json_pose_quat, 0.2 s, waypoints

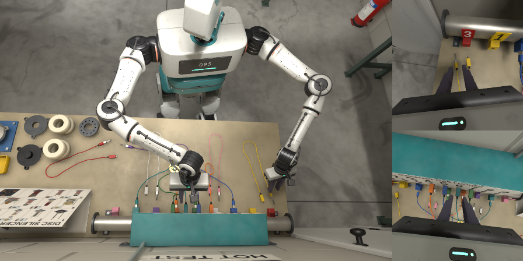R 627 -141 266, 36 -6 -93, -18 -98 -1, 29. L 642 290 83, 42 5 -90, 10 -100 0, 29. Base. Camera 657 -198 1214, -30 14 -94, 17 98 9
{"right": {"position": [0.627, -0.141, 0.266], "rotation": [0.014, 0.978, -0.089, 0.187], "gripper": 0.029}, "left": {"position": [0.642, 0.290, 0.083], "rotation": [0.013, -0.975, -0.048, -0.218], "gripper": 0.029}, "base": [0.000, 0.000, 0.000]}

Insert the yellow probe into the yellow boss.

{"right": {"position": [0.625, -0.141, 0.270], "rotation": [0.014, 0.978, -0.089, 0.186]}, "left": {"position": [0.644, 0.290, 0.081], "rotation": [0.013, -0.974, -0.048, -0.219]}}
